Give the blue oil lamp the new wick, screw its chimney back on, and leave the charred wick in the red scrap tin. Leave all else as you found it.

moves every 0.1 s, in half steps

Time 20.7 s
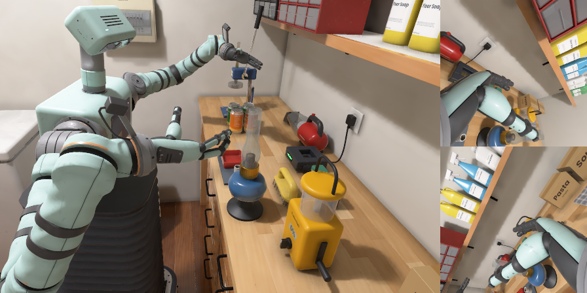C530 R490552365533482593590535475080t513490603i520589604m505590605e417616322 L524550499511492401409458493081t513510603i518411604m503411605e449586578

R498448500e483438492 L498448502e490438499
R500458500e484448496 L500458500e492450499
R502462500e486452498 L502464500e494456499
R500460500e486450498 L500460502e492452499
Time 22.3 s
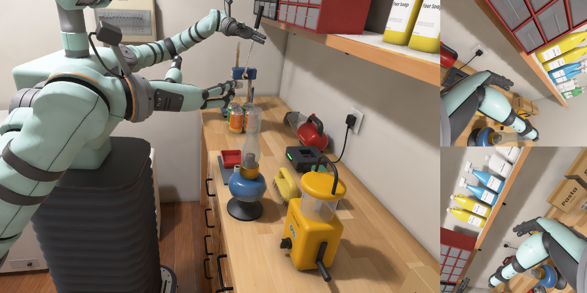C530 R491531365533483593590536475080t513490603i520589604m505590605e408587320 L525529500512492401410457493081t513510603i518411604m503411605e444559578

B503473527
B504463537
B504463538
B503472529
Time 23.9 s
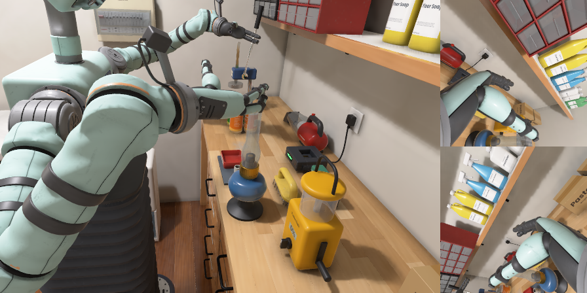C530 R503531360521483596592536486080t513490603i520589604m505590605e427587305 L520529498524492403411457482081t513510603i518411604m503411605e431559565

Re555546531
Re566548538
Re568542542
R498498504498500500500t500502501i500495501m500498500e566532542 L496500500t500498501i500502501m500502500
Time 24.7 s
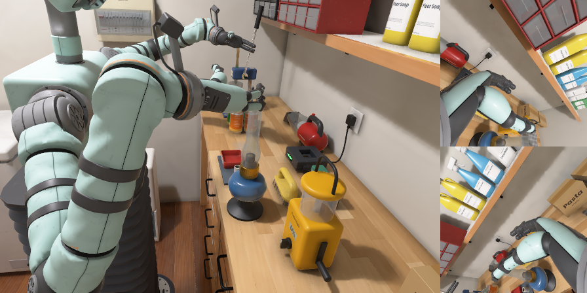C530 R505534367524501597589540477064t513500606i520576606m505578605e445591312 L517539493528496404411461476067t513501605i518421605m503422605e426559566

R519522575449506522500t500504499i500501500 L469598454515492494500t500498500i500501500m500501500e487530505
R523524579447508522500t500501500i500496500m500496500 L471602452515490494500t500488501i500507501m500503500e505560495
R523524581447508522500t500497500i500499500m500498500e534356500 L483600456515490492500t500499500i500499500m500501500e516586488
R521524577449508520500t500501500 L493598461515490492500t500492500i500505500m500503500
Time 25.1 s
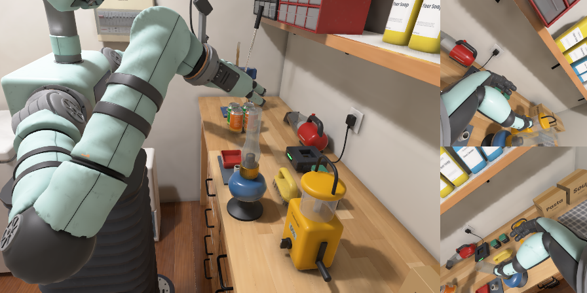C530 R510541384525543587581540457058t513503606i520574606m505574605e451562309 L513562482534505406411469466057t513494605i518425606m503425605e426571566

R521524575449510520500t501516499i500495500m500494499e582396554 L499602460515490492500t500503499i500497499m500499500
R521522579449510522500t502530496i499488500m500487498e603414581 L501602458515490492500i500500499m500499500
R520522583447508522500t500496499i500501500m500501500 L495602455515490492500m500499500e501630438
R520524585445506522500t499493500i500499500m500500501 L486602452515490494500e484630430
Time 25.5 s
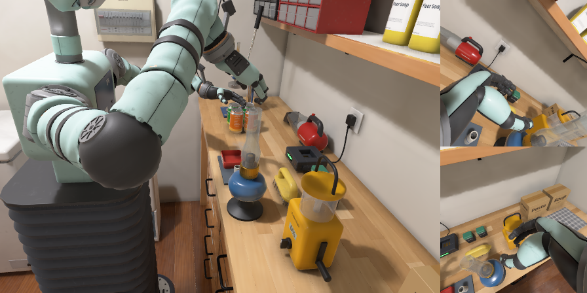C530 R516549400521576561571531437033t514521604i519567606m505567604e470541325 L513586473542513410413478456060t513497604i518425605m503424605e429598555

R520526587447506522500t499484500i501506499m500507501e566406625 L471600452513490493500e468612430
R518526587447508520500e544400636 L459596451513490493500e451594434
R518526583447508520500i500504500e529410646 L449594454515490492500e439584434
R519524579452506518500t500498500e514426651 L447592457515490492500e429572435
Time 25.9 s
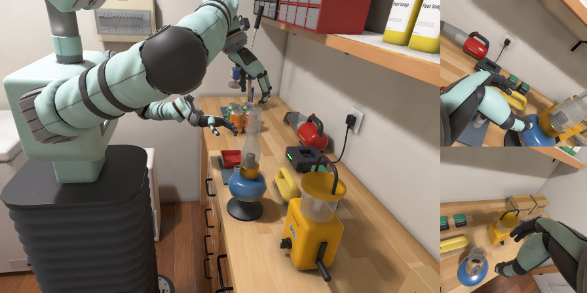C530 R520556418508597524563514424054t513506604i520573605m505573605e481521354 L506608462549520415415488448060t513497604i518425605m503424605e419620540

R518522567460506515500e504448637 L466594462515490494500e439558436
R514516552469504510500 L492594465515490494500e459544439
R509510529481502506500 L508582469511492493500e476530449
L511564475509494495500
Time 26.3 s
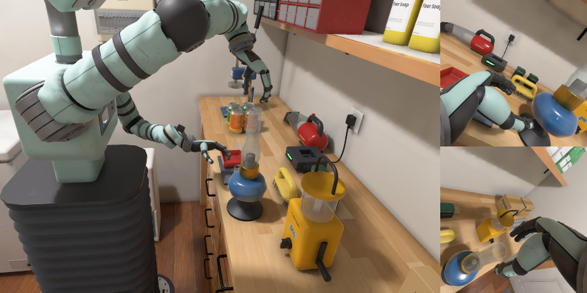C530 R523560429500600500560500420056t513505604i520574606m505573605e481513378 L503629455556525421419498441060t513497604i518425605m503424605e409630527

L506536485
hold
R496496500
hold
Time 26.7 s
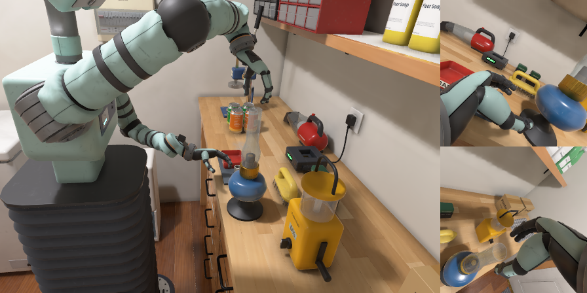C530 R523560428500600500560500420056t513505604i520574606m505573605e481513379 L504634453558527423420500440060t513497604i518425605m503424605e407632524

hold
L500498500
hold
R496496496
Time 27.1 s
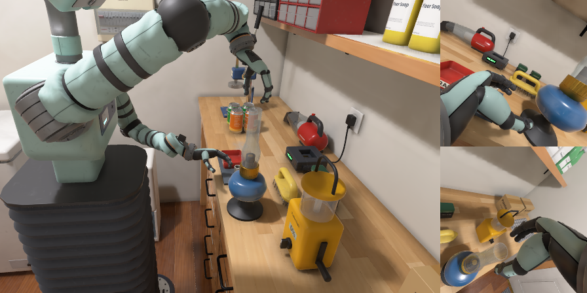C530 R523560429500600500560500420056t513505604i520574606m505573605e481513379 L504634454558527423420500440060t513497604i518425605m503424605e408632524

hold
hold
hold
R499514494500506500500t500502500i500499500m500498500 L512512481496500498500t500496500i500503500m500502500
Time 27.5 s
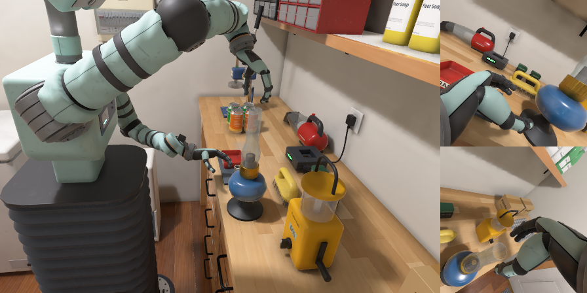C530 R523560429500600500560500420056t513505604i520574606m505573605e481513378 L504634454558527423420500440060t513497604i518425605m503424605e408632524

R501534490500516500500t500505500i500496500m500495500 L527526461495500495500t500494500i500506500m500505500e500524436
R501542490500528500500e510516519 L534530452493500493500m500505500e499524421
R501542492500540500500i500496500e509514529 L534530450493498493500t500496501m500501500e509518425
R498542496500552500500t500506500m500497500 L534526448495498495500t500490500i500507500m500503500e520510430
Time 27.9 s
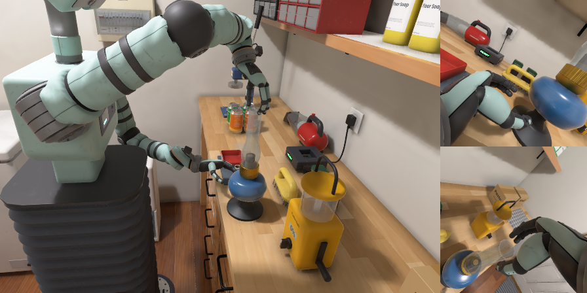C530 R524569427500600500542500409047t513509604i520570606m505569605e483516382 L512640444559520422420500440050t513492604i518430605m504429605e409636509

R496542500500564500500t500501500m500499500 L534522448496500498500t500499500i500500501m500502500
R498536502500574500500m500501500e508526549 L537516446
R498528500500580500500t500498500m500501500e502520551 L537512446i500497500
R496514498500588500500e498514554 L532510453
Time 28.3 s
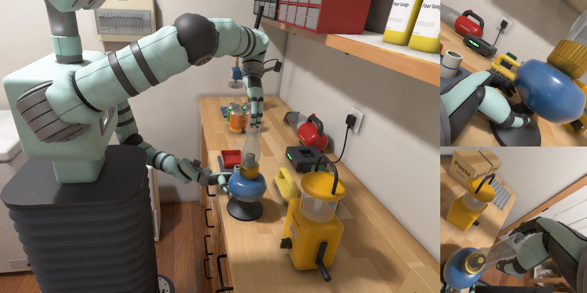C530 R524577427500600500488500401045t513511604i520569606m505568605e484522392 L520645432559518421420500440047t513490604i518431606m504430605e416636495

R496502498500592500500e496514552 L524506465t500501500
R496496500498596498500 L513500479
R496496500498598498500
R498498500500600498500
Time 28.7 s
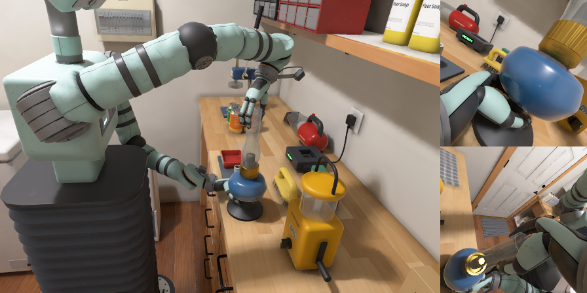C530 R523578427500600499424500434046t513510604i520569606m505568605e484526399 L524646428559518421420500440048t513491604i518430605m504430605e419635489

R498500500500600500500e517530472 L498498500
R496500498502596500500
R496498496502594500500
R496496496502590500500
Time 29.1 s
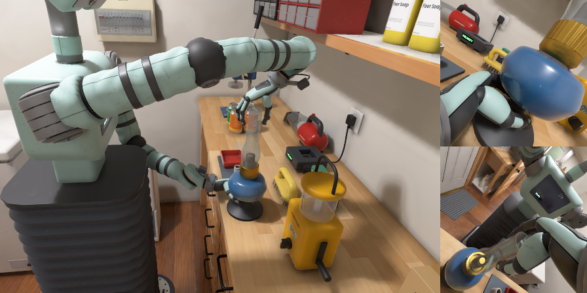C530 R524578427500600499400500503046t513510604i520569606m505568605e490533387 L524646428559518421420500440048t513491604i518430605m504430605e419635490

R496496498500584500500
R496496500502578498500
R496496502502570498500
R496496502502558498500
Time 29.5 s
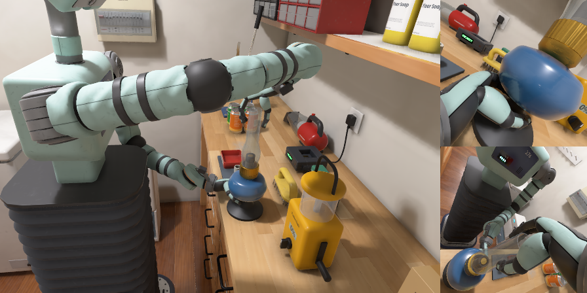C530 R524578427499600499419500559046t513510604i520569606m505568605e491537368 L524646427559518421420500440048t513491604i518430605m504430605e419635490

R498496502502546498500
R498496502502532498500
R498496502502520498500
hold
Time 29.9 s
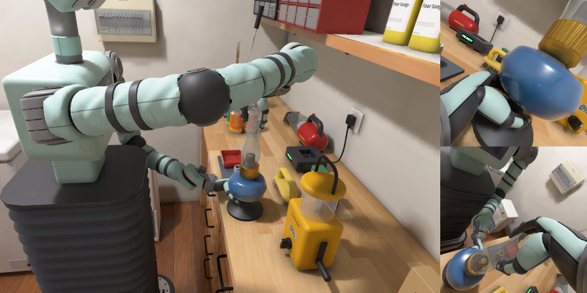C530 R524578427499600499438500578046t513510604i520569606m505568605e490539360 L524646427559518421420500440048t513491604i518430605m504430605e419635490

hold
R496496504500500500500
hold
hold
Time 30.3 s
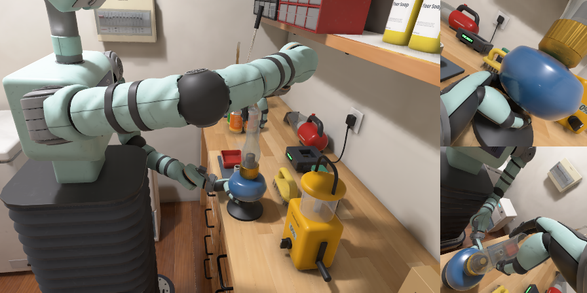C530 R523578427499600500439500579046t513510604i520569606m505568605e490539359 L524646427559518421420500440048t513491604i518430605m504430605e419635490

hold
hold
L498494502
R496498502
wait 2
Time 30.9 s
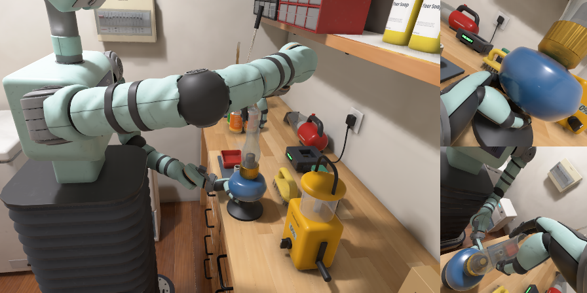C530 R523578427499600500439500579046t513510604i520569606m505568605e490539359 L524646428559518421420500440048t513491604i518430605m504430605e419635490

R498496502500500498500t500503500i500497500m500497500 L496496502t500497500i500503500m500503500
Rt500505500i500495500m500495500 L496498502498500500500t500495500i500505500m500505500
Rt500505500i500495500m500495500 L498498502t500495500i500505500m500505500
R498498502t500504500i500495500m500495500 L498498502498500498500t500496500i500505500m500505500
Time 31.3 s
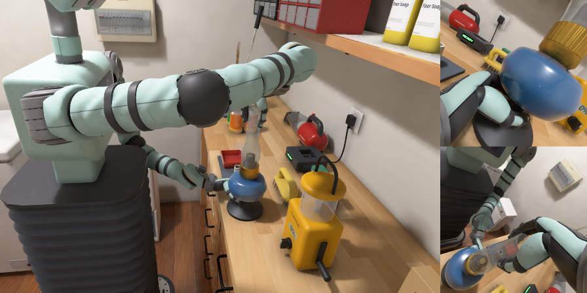C530 R523578427500600500439500579037t513514604i520564606m505564605e490539359 L524646428559517421420500440039t513486604i518435605m504435605e419636490

R500498502t500504500i500494500m500495500 Lt500496500i500505500m500505500
Rt500499500i500494500m500495500 Lt500496500i500505500m500501500
Ri500497500m500499500 Lt500496500i500505500
Rt500513498i499494499m500494498 Lt500501500i500501500m500502499
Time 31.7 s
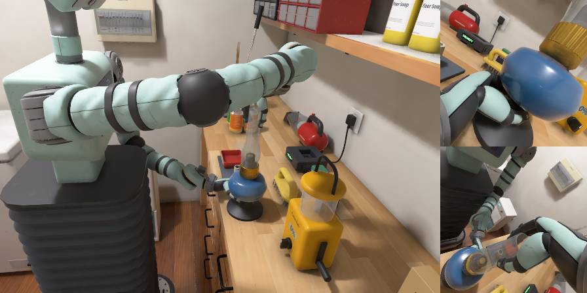C530 R524578427500600500439500579033t513514605i520560606m505560606e490539359 L524646428559517421420500440034t513483605i518439606m504436606e419636489

Rt502527493i499489497m500489496 Lt501488497i500508498m500507498
Rt503536487i498483495m499484494 Lt502476493i499516495m500511497
R498496502500498500500t502533487i498483494 Lt503469488i499521493m500513496
R496496502500496500500t502534487i498481494m499482493 Lt503468488i499522493m500513496
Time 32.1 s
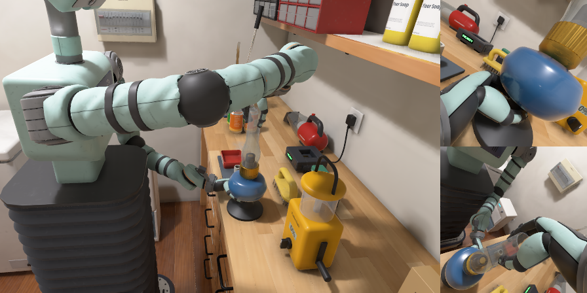C530 R524578427500600500438500578028t514518604i520559606m504560605e490539360 L524646428559517421420500440029t512481604i517440605m504437605e419636489

R498496504500492500500 Lt504469488
R498496504500488500500
R496496502500482498500
R496496502500474498500
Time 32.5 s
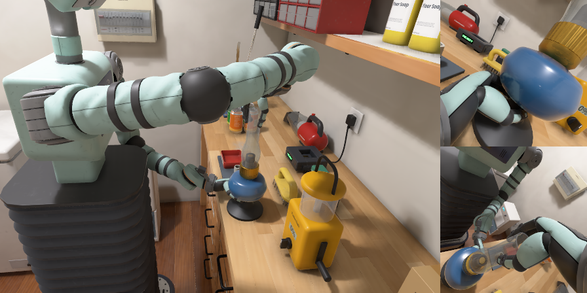C530 R524578427501600500430500571028t517518605i521559606m504558605e490539362 L524646428559517421420500440029t512481604i516440605m504438605e419636489

R498496502500466500500
R498496502498460500500t498534486m501484494
R496498502498448500500
R496498500500438500500t495534486
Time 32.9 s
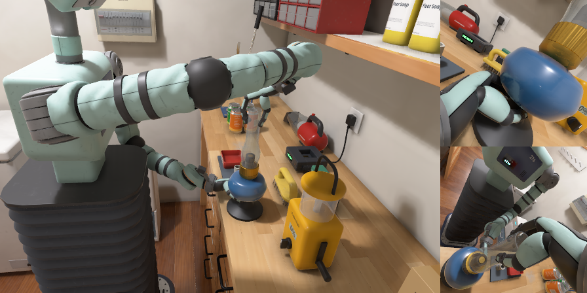C530 R524578427500600500410500543027t520519604i521559606m503558605e491537372 L524646428559517421420500440029t512481604i516441605m504438605e418636489

R496498500498426500500
R496498500498414500500t492533487i497480493m501484493
R498498500498402498500
R498498502500394498500
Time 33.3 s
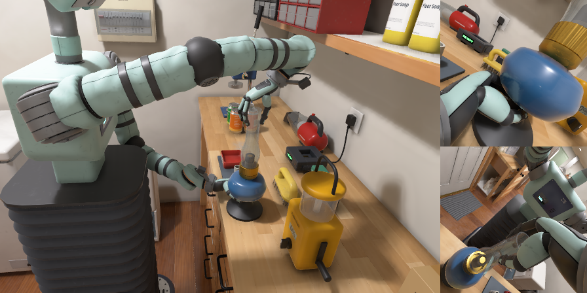C530 R524578427500600501402500478027t513519604i522559605m504559606e488532391 L523646427560517421420501440029t512481604i516441605m504439605e418636489

R498496504498392498500
R498496504498390500500
R496498504498390500500
R496496502498390500500 Lt504468487m500510497
